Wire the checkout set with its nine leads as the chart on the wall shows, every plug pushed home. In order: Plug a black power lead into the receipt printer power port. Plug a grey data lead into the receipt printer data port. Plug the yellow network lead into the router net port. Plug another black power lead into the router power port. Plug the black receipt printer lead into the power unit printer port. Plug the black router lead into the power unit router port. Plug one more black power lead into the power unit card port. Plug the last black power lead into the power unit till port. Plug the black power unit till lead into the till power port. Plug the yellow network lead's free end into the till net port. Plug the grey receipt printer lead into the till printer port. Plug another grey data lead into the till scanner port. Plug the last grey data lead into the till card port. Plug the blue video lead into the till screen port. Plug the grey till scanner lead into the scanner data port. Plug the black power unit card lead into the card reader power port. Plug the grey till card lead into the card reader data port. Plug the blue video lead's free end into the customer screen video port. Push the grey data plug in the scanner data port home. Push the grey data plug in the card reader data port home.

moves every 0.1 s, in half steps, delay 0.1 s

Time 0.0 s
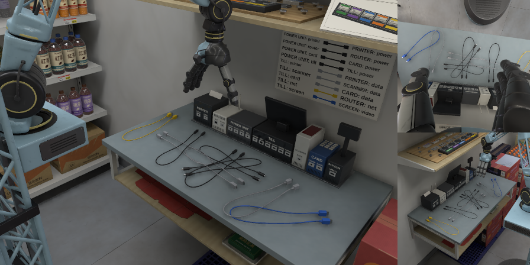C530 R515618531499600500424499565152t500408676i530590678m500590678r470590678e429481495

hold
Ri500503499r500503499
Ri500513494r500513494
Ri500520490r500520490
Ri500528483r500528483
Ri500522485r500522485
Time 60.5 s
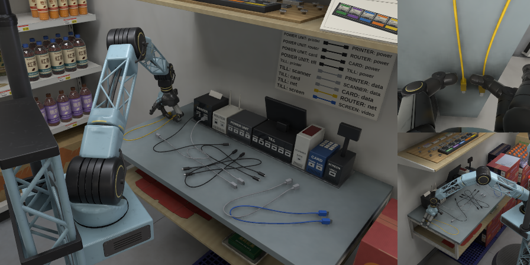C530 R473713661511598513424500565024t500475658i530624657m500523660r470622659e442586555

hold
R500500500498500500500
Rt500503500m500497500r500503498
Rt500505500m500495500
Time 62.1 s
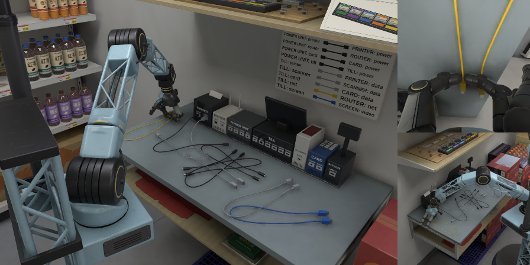C530 R473713661511599513424500565001t500485658i530624657m500509660r470623658e442586556

R502498498i500492506r500492506
R502494498i500492506r500492506
R500486500i500492506r500492506
R500478500i500492505r500492505
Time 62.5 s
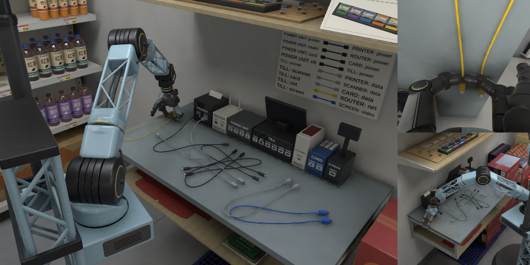C530 R473712661511599513424500565000t500486657i530616664m500508659r470615665e442586555

R500472500i500492505m500483490r500492505
R500468500i500492505r500492505
R500468500i500492505r500492505
R500472498t500511494i500492505r500491504
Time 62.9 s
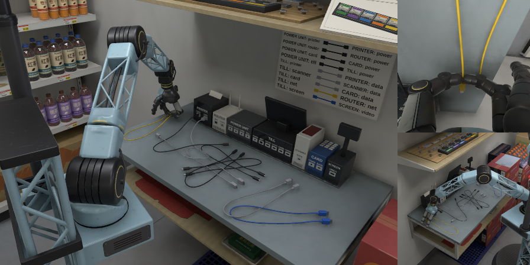C530 R473707661511599513424500565000t500486658i530606670m500508659r470605671e442583554

R500480498i500491504r500494503
Rr500496502
Ri500496502r500497501
hold
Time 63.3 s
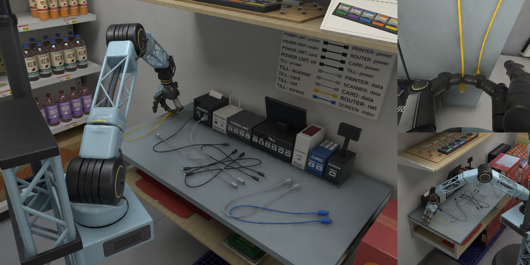C530 R473703661511599513424500565000t500486658i530596675m500508660r470597675e442581552

hold
R505482495503502504500
R510466486504504510500
R522458462507508521500e544452459
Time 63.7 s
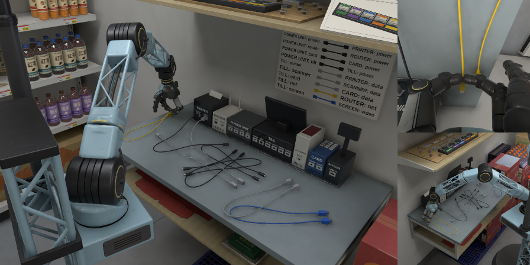C530 R473701661509599514425498566000t500486658i530595676m500508660r470594676e443581552

R531466440513512532500e562438442
R537468427517514540500e562434431
R536468419519512542500e555438428
R531468416520512539500e551444429
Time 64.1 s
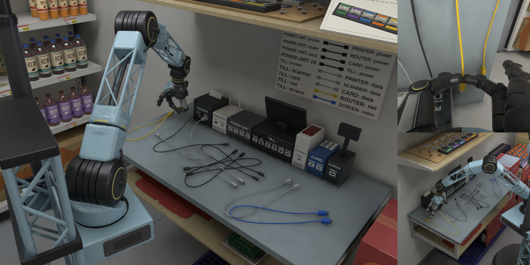C530 R479693648488596524434475570000t500486658i530595676m500508660r470594676e453568540

R535470415520512539500e548452432
R549476425522512539500e556470444
R561486438525514541500e564488457
R569498448529516542500e571506474
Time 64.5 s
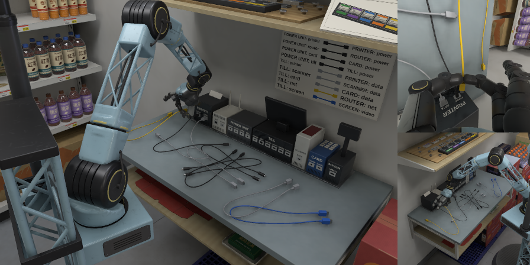C530 R487687632466585541451447569000t500486658i530595676m500508660r470594676e463558526

R570504458531516542500e575520488
R566510467533518541500e586532490
R558514470533520541500e597540486
R554516471535522541500e603548484
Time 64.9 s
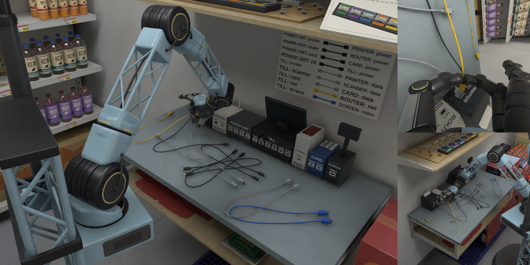C530 R500687625452560563479422559000t500487658i530595676m500508660r470594676e478561522

R553520475535522539500e601558488
R553530487532520533500e595568499
R549536502525516526500t500509495i500501499m500486492r500502500
R536536510517510518500t500507496i500504498m500489494r500505498
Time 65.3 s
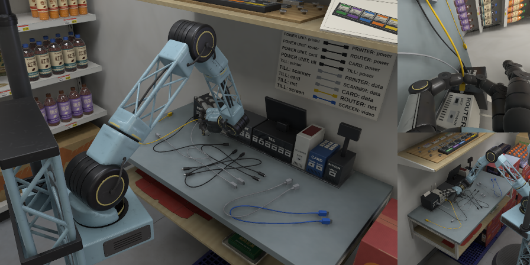C530 R511691621451531581508409540000t500487658i530595676m500508660r470594676e498572519

R524528510t500504498i500508496m500493497r500508496
R511514506503502504500i500510495r500510495
R503504504t500505497i500509495m500492495r500509495
hold
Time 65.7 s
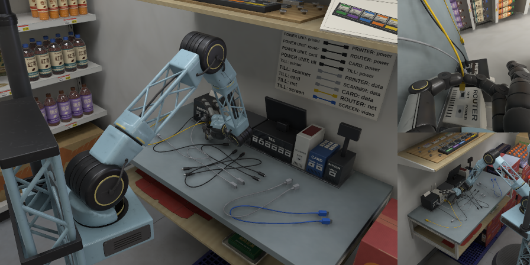C530 R516696623452524584515408535000t500486658i530603672m500508661r470604672e507581521

R498500500t500506496i500504498m500490494r500503498
Rt500507496i500502499
Ri500499500m500489494r500499500
Rt500508496i500498501m500488493r500499501
R502500500i500498501r500498501
R506502501502498500500t500508495i500498501m500487492r500497502
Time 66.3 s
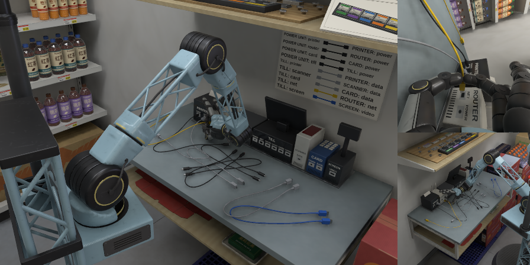C530 R516696624452524584515408535000t500486658i530606670m500508660r470607670e507581521

R511504504502496500500t500506497i500499501m500491495r500498501
R513506506502494500500t500504498i500502499m500495497r500502499
R513504508502494502500i500506497r500506497
R513502508502496502500i500506496m500494497r500507495
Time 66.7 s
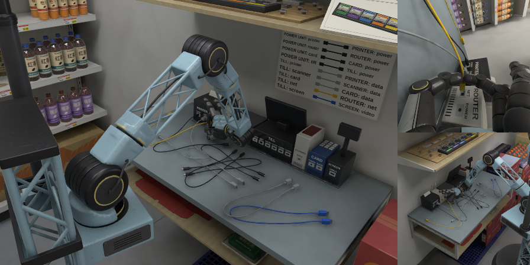C530 R518697625449523583514407534000t500486658i530607670m500509660r470606670e508584522

R511502508i500506496r500506496
R507502507
R503502506
R501502504
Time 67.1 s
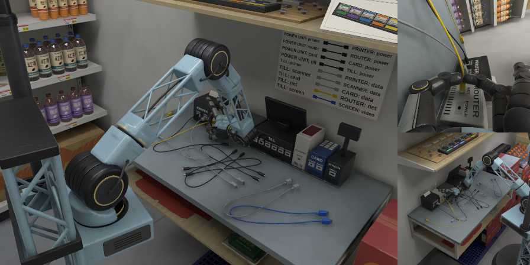C530 R520697626448522583514407534000t500486658i530613666m500509661r470613666e510587523

R501500504
R503500506
R505500503t500504498i500501499r500501499
R502500502
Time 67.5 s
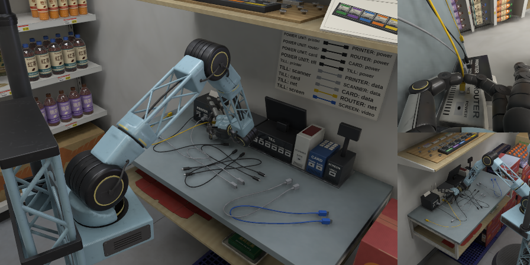C530 R520698627448522583514407534000t500486658i530614666m500509661r470614666e510588523

hold
Rt500505497i500499500m500492496r500499501
hold
R506500501t500506497i500497502m500491495r500497502
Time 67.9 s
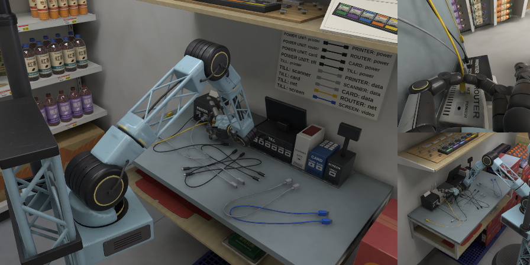C530 R520698627448522583514407534000t500486659i530613666m500509660r470614665e510588523

R509500505i500497502m500490495r500496502
R509500507500502498500t500507496i500497503m500490494r500496503
R509502507495510497500i500497503m500489494r500497502
R509504505493516495500i500496503m500488493r500497502
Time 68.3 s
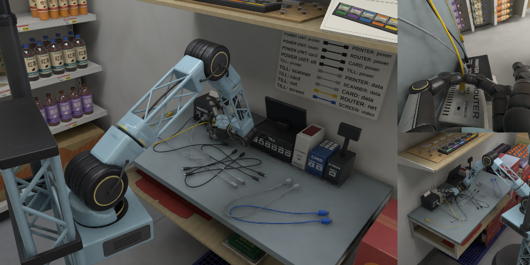C530 R520698628449523583514407534000t500486658i530611668m500509660r470610668e510588523

R511504504493518493500t500508495r500496502
R511506504493520493500i500498501m500487493r500496502
R509504507494522491500t500509495i500498501m500487492r500496502
R509502507494526489500i500497502m500486492r500497502
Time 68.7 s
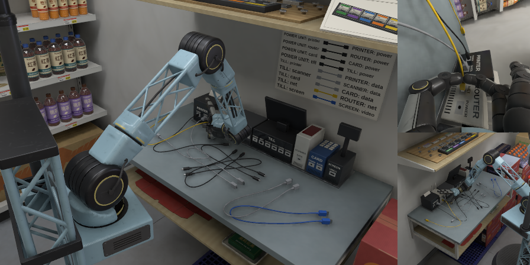C530 R520698628462529588515408536000t500486658i530607670m500508660r470606670e506582522

R511500504494528489500t500507496i500497502m500489494
R515500504496520490500t500505497i500499500m500493496r500501500
R518502501500504498500i500503498r500504498
R524502498501490504500
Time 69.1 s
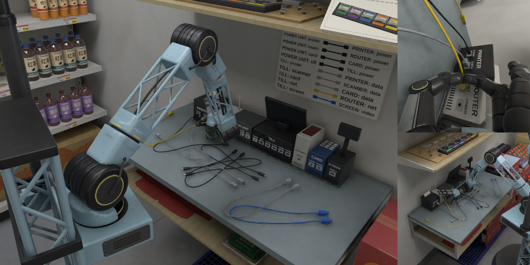C530 R520698629477533592514408537000t500486658i530604672m500508660r470605671e500575522

R524502498503478508500t500506497i500504497m500492496r500504498
R522502498503480508500t500507497m500491495r500502499
R516504501500494502500
R513502504499508496500t500508496i500499501m500489494
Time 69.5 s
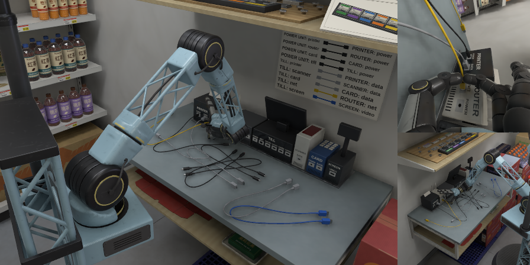C530 R520698628464530588515408537000t500486658i530608669m500508660r470609669e505580521

R509502507499514494500
R511502506i500497502m500488493r500499501
R513502506500496502500t500509495i500497502m500487492r500498501
R515502504501488504500i500496502
